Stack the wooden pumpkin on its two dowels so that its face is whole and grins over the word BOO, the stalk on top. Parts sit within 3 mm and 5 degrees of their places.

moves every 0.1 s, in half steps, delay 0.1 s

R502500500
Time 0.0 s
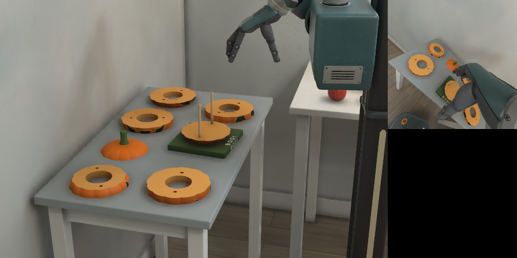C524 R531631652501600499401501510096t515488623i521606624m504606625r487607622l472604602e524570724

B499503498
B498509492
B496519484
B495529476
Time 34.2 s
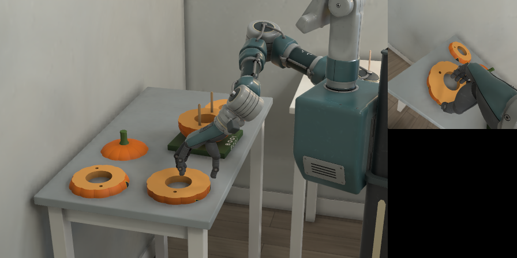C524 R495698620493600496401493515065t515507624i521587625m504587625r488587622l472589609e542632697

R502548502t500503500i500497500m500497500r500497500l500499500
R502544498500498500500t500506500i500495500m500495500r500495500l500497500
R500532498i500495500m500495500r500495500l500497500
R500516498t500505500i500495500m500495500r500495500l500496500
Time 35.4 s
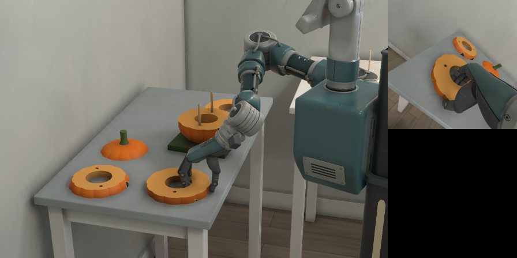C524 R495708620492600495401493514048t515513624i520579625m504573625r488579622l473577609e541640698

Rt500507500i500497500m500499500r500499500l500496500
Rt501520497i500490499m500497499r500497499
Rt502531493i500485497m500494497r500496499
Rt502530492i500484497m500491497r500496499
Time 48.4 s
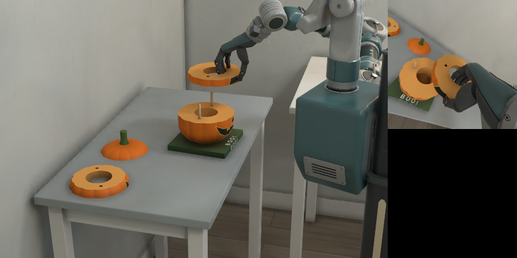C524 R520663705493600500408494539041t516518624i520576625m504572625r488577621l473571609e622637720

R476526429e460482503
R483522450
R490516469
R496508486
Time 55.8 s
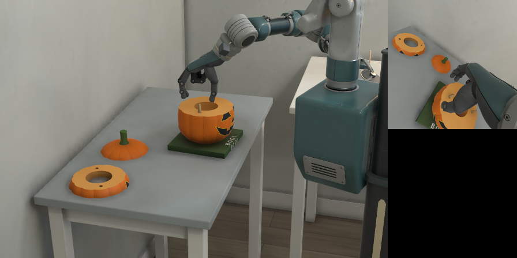C524 R494667675494600499404495529063t515509624i524587625m506585625r490540566l479539560e586626718

R417518437502472498500t500501500i500499500m500499500r500500499e411506472
R419524437502470498500t500505500i500496500m500495500e415512469
R419528437502470498500t500496500i500499500m500499500r500500501l500500501e416518465
R419536439502470498500e420524463
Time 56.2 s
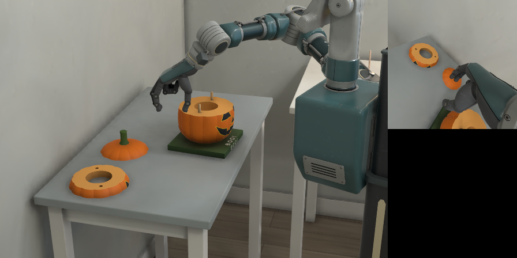C524 R476670662497600499400497509055t515513624i523584625m506584625r490540565l479539559e567626712

R421540440502470498500i500501500e422528458
R423544442500472500500m500501500e425532456
R426550444500476500500
R428556445500482500500
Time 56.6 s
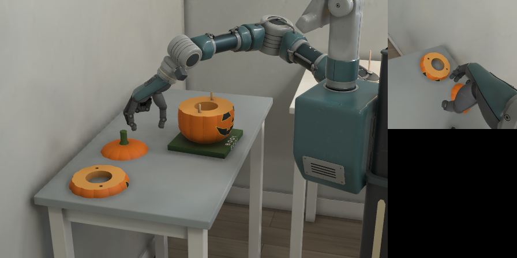C524 R459679650499600500401499487058t515510624i523584625m506584625r490540566l479539560e550631703

R432560449500486500500
R441560456
R455556466500496502500
R473542478
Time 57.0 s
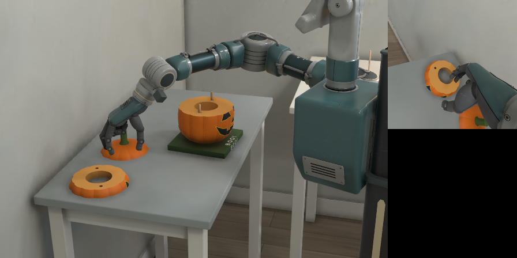C524 R445691639500600499403500477058t515510624i523584625m506584625r490540566l479539560e537640692

R486528488
R495512495
hold
hold
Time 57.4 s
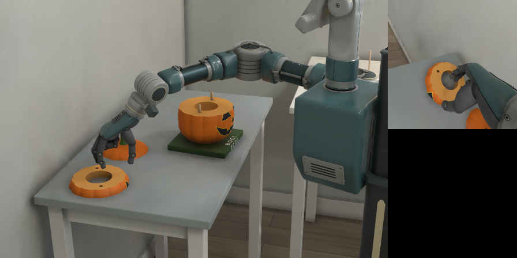C524 R440698636500600500403499476058t515510624i523584625m506584625r490540566l479539560e533644689

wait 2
R502510502e500498500
R503524506e500506502
R503542508502502500500
R503552506t500503500i500497500m500497500
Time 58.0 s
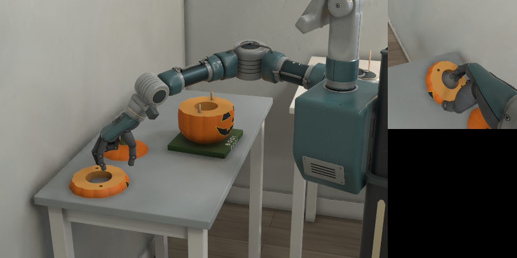C524 R441700637499600500403499476058t515510624i523584625m506584625r490540566l479539560e533644689

R502546502t500505500i500495500m500495500
R502534500i500495500m500495500
R502518500t500504500i500495500m500495500
Ri500499500m500498500l500500499
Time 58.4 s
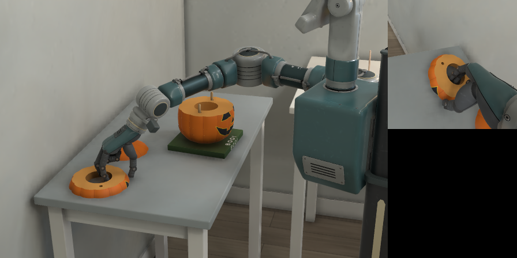C524 R441709638500600500403500477050t515514624i523579625m506580625r490540566l479539560e533649689

Rt500510499i500495500m500496499r500500498l500500498
Rt501517497i500493499m500493498r500500497l501500497
Rt501522495i499489498m500490497r500500497
Rt501518496i499491498m500491498r500500497l501501497
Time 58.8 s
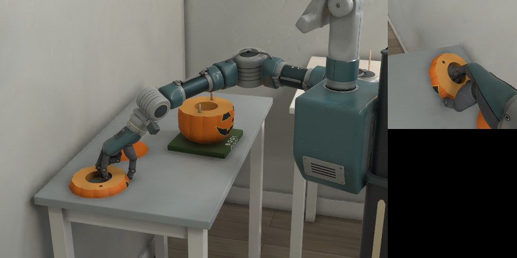C524 R441710638500600501403500477038t516522624i523574625m506575624r490540564l479539558e533650689

Rt501518496i499489498m499489498r500500497
Rt501518496r500500497l500500498
Rt501519495m499489497r500500497l500500498
Rl500500498
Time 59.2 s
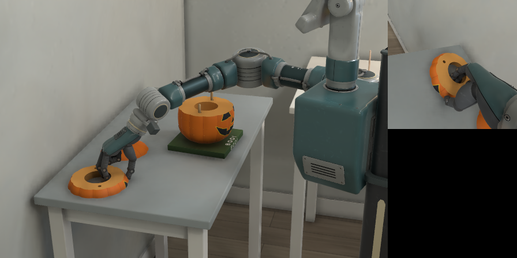C524 R441710638500600501403500477035t515523624i523572625m506573625r490540561l479540555e533650689

Rm500490497r500501497l500501498
hold
R502494500
R504482501r500501499l500501499
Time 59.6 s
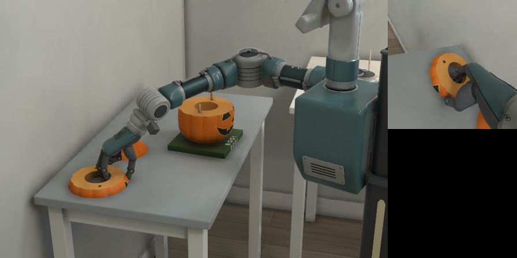C524 R441710638500600501403500477034t515523624i523572625m507573625r490541557l478541552e533650689

R516464510
R531444522
R549428536500504500500r499501499l500500499e542454545
R561422544500508500500
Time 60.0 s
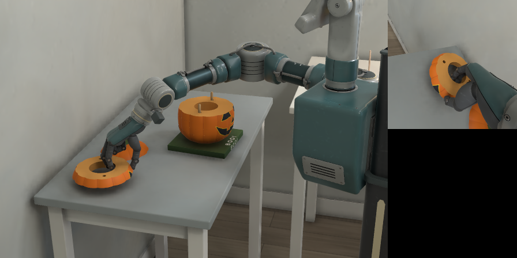C524 R445702642500600500403500477034t515523624i523572625m507573625r490542557l478542551e536646693

R571424549500514500500
R576428550500518500500
R578432552500522500500
R580436552500526500500e574458542
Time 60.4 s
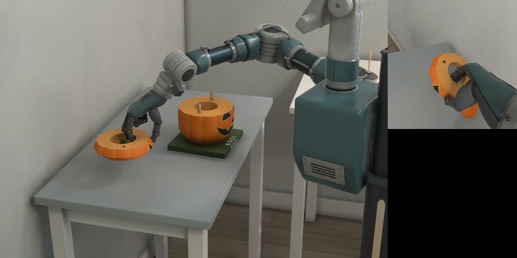C524 R460686652499600500401499488034t515523624i523572625m507573625r489542556l478542551e549636704

R582438553500528500500e578454536
R584440553500530498500
R586446555502532498500
R587450557502532500500
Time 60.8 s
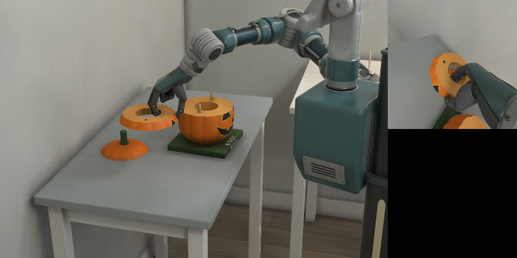C524 R477674664499600500400499508034t515523624i523572625m507573625r489542556l478542551e566627712

R587456559500528500500
R589462562500526498500e596490523
R590472566500522498500e602500520
R590482568500518500500e608516519
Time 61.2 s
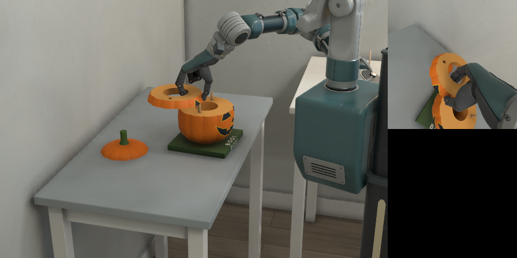C524 R496665677499600500404499528034t515523624i523572625m507573625r489542556l478542551e584624717

R584500565500512500500e603530516
R572520557e594538511
R550530542502502498500e568536507
R527530522e539524503
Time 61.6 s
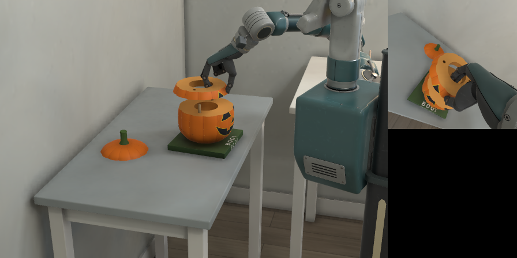C524 R513667690499600500406499535034t515523624i523572625m507573625r489542556l478542551e606629721

R511520507
R504510499
hold
hold
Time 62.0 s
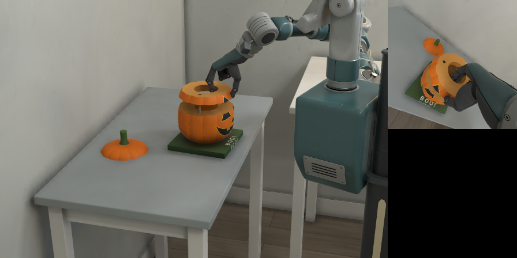C524 R515671692500600500406500535034t515523624i523572625m507573625r489542556l478542551e611633721

hold
R500502498
R498504498502502502500
R499508496
R499510496
R500512498t502520495m499489497r500501500
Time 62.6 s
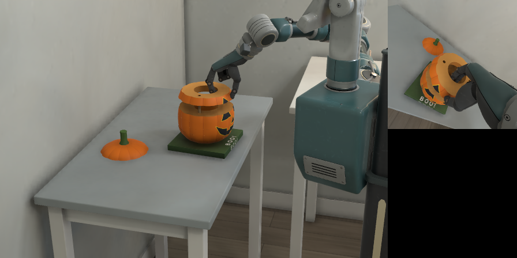C524 R515672692500600501407499536034t515523624i523572625m507573625r489542556l478542551e611633721

R500514498
R501518496
R501522496
R500524498
